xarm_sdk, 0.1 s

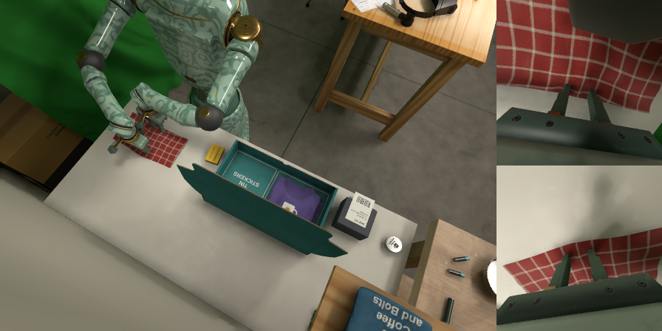R 519 -19 794, -5 -1 -100, -2 -100 1, 33. L 403 -24 794, 5 0 -100, 0 -100 0, 33. Base. Camera 792 599 1864, -36 -17 -92, -46 89 2
right.set_servo_cartesian([518.8, -18.8, 794.0, 179.6, 2.8, -1.0])
right.set_gripper_position(253)
left.set_servo_cartesian([402.8, -24.2, 793.7, 179.9, -2.9, -0.1])
left.set_gripper_position(255)
base.move(0.0, 0.0, 0.0)

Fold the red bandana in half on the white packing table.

right.set_servo_cartesian([518.9, -19.6, 789.5, 179.2, 3.0, -1.0])
right.set_gripper_position(252)
left.set_servo_cartesian([403.2, -24.3, 790.2, 179.9, -2.9, 0.0])
left.set_gripper_position(254)
